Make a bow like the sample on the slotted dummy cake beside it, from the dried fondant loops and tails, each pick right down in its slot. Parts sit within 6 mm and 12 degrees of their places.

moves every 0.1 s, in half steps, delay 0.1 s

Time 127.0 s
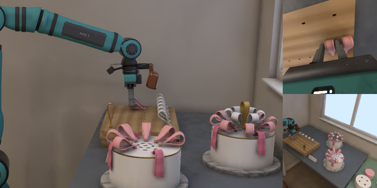C511 R493606728506600500501500600033

R498500500
hold
hold
R498498500500500500497
hold
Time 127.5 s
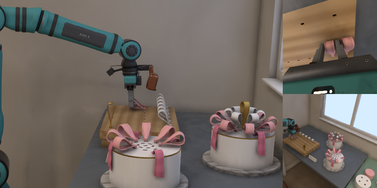C511 R492606728506600500501500600031

R498498500500502500497
R498498500500500500497
R498498500500500500497
R498498500500500500497
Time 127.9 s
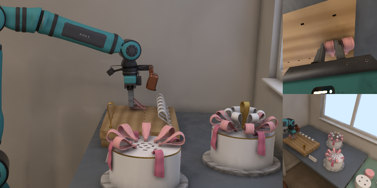C511 R492606728506600500501500600025

R498498498500500500497
R498498498500500500497
R498498498500500500497
R498498500500500500497
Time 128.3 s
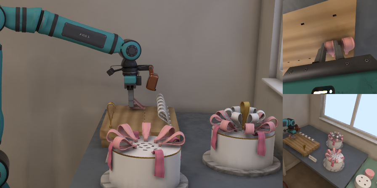C511 R492606728505600500501500600024

R498486500
R496464500
R494434500
R492412500
R496394486500494498500
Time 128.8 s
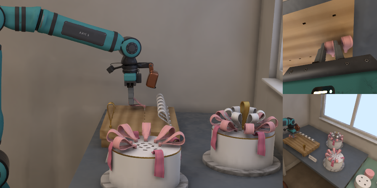C511 R492601728506600500501500600024

R498380464500484500500
R502382426500472500500
R506398386500464502500
R508426352498460502500
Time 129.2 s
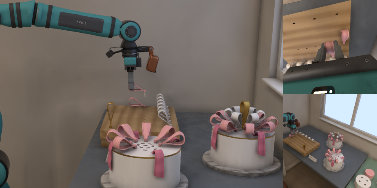C511 R492583721506600501492500600024

R511450332498458502497
R510470323498458502500
R509482319498458502500
R510492317498458501500
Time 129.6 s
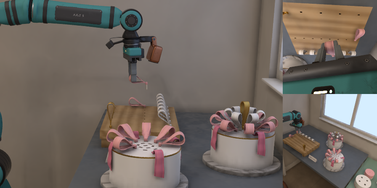C511 R494574695504600502469499595024

R510496319497458501500
R512498318497458501500
R510500318497458501500
R512500318497458501500
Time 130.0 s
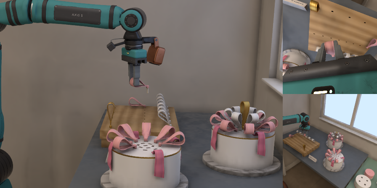C511 R496574666503600503448500585024

R511500319497458501500
R510500318497458500500
R511500319496458502500
R510500317496458502500
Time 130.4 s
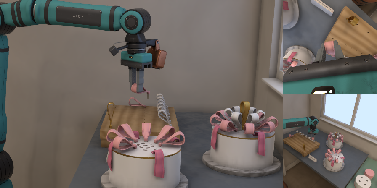C511 R498574637503600503429500571024

R511500319496458501500
R512500318496458501500
R511500317498458501500
R512500318498458501500
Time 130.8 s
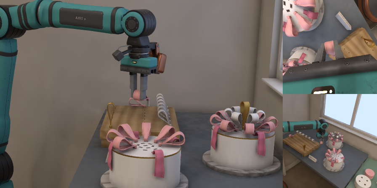C511 R500574608502600502415500552024

R511500318498458501500
R511500320496458500500
R510498320496458500500
R511500324496458499500
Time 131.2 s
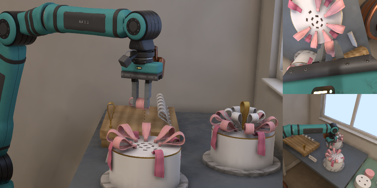C511 R502574579501600502405500531024

R511502330496460501500
R508506355496466501500
R505510388496474501500
R504510427498482500500
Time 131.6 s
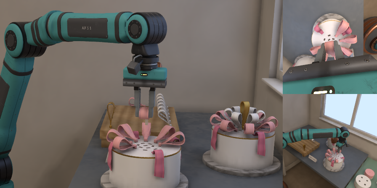C511 R504575552500600501400500510024

R501506462
hold
hold
hold
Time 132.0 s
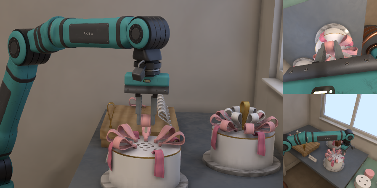C511 R505576545500600500400500504024

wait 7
R496496502
hold
hold
R496524502
R496550502
R496566500
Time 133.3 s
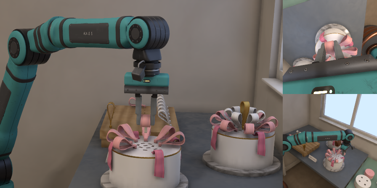C511 R505578545500600500400500504024

R498562500
R498550500
R498540502
R498534502
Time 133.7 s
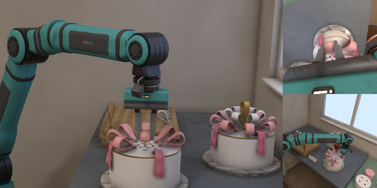C511 R505588545500600500400500504024

R496528502
R496520502
hold
R498500502500500500497
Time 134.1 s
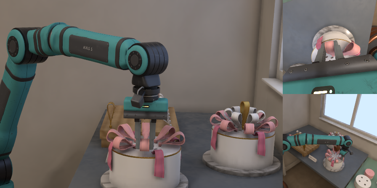C511 R504593545500600500400500504023

hold
hold
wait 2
R498498500500500500510
hold
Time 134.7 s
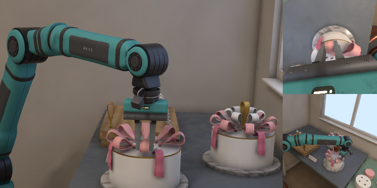C511 R504593545500600500400500504031

hold
hold
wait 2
R498470502
R496444508
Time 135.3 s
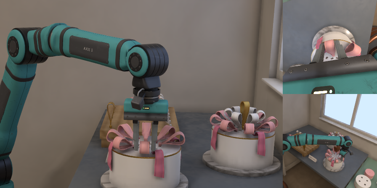C511 R505593545500600500400500504033

R495418536500510498500
R493412574500520498500
R490430621500530498500
R488454653502536500500
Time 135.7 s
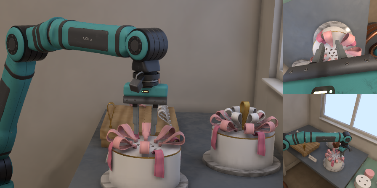C511 R504580554501600500401501512033

R485478673502538500500
R486490679502538500500
R487496682502538500500
R486498681502540499500
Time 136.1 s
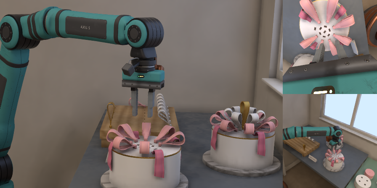C511 R502578582500600500406500533033

R485498683504540499500
R486498681504540498500
R486496682504538498500
R486496681502538499500
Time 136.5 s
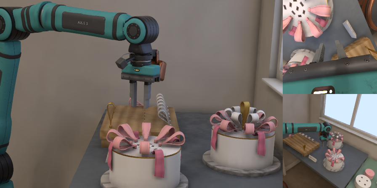C511 R500578611501600501415500553033

R486496681502538499500
R485498681503540498500
R487498681503540498500
R487496682503540497500
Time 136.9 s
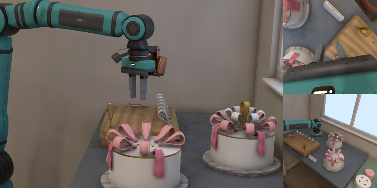C511 R499578640502600501429500570033

R486496682501538499500
R488498683503538497500
R486500682503538497500
R489502682502540497500
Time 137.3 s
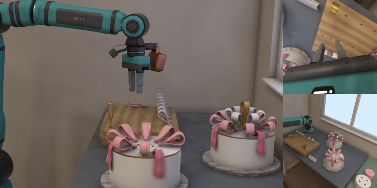C511 R496579673504600501448501585033

R487504682503540499500
R488506682503540499500
R488512682503538499500
R488516680503538497500
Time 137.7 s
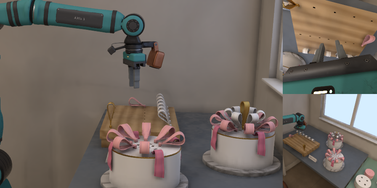C511 R495580702504600500468501595033

R490524679503538497500
R489534677503540499500
R490548664502538499500
R493560645502536498500
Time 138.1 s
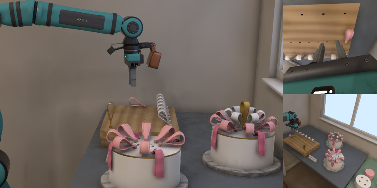C511 R493585726505600500487501599033

R494566604502528498500
R496562566502522498500
R499544532
R498524514
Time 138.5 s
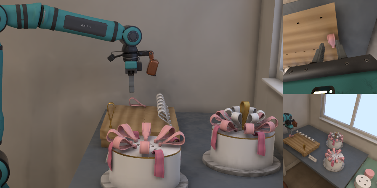C511 R492596740506600500501500600033

hold
R498500500500500500500
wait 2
R500522498
R500544498
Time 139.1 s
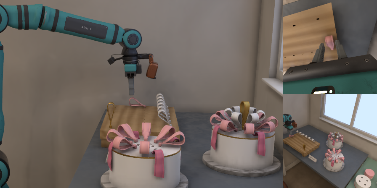C511 R492596740506600500501500600033

R500558500
R500552500
R498534500
hold
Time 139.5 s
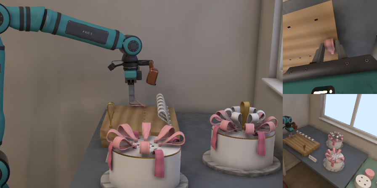C511 R493605740506600500501500600033

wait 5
R498498498
hold
hold
R500498498500500500497
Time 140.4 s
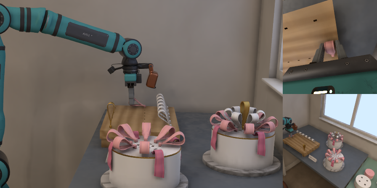C511 R493606740506600500501500600033

hold
R500498498500500500497
R498498500500500500497
R498498500500500500497
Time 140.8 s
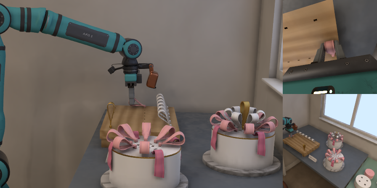C511 R493606740506600500501500600027

R498498500500500500497
R498498500500500500497
R498498498500500500497
R498498498500500500497
R498498498500500500497
R496486500
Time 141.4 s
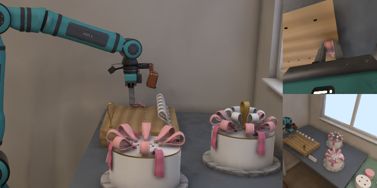C511 R493606740506600500501500600024

R496464500
R494436500500500498497
R492412500
R496394488500492500497
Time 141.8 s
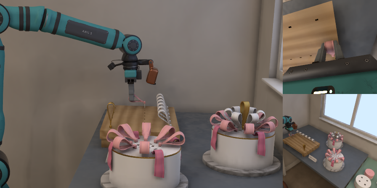C511 R492599740506600500501500600024

R500382466500476500500
R508386430500460502500
R515402390500450502497
R520426357500444502500
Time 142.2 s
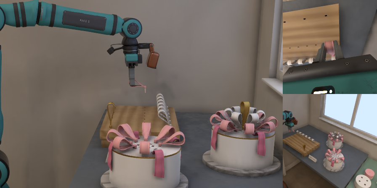C511 R493581732505600501484500599024

R524448340500444502500
R523468331498442501497
R524480327498442499500
R524490325498442499500
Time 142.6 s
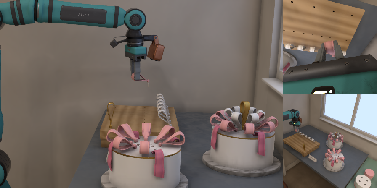C511 R497574706504600503454500589023

R524494325497442501500
R524498326497442501500
R525500326497442500500
R526500326497442500500
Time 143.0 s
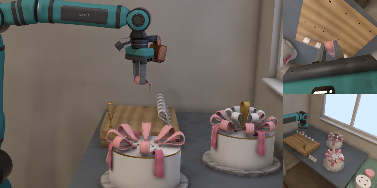C511 R501574678503600504428500569023

R526498325497442500500
R525500325496442501500
R525500325496442501500
R524500325496442500500
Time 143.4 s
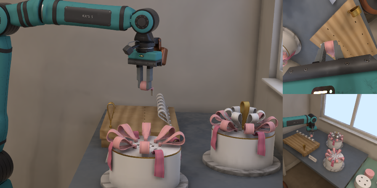C511 R506574650502600503409500542023

R526500324496442502500
R527500326496442501500
R526500326496442501500
R525500326496442501500
